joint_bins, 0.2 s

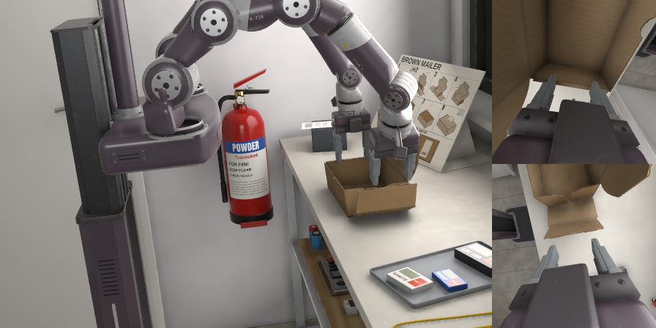R joints 8 43 28 72 31 46 -125, 516 -172 144, -1 37 -93, 100 5 1, 66. L joints -2 45 31 75 -5 29 -80, 498 179 88, 0 4 -100, -100 -5 0, 67. Torso joints 788. Base. Camera 160 -1659 676, 2 95 -30, 99 -6 -10

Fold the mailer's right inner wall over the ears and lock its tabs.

128 128 128 128 128 128 128 178 128 128 128 128 128 128 128 181 128 128 128 128
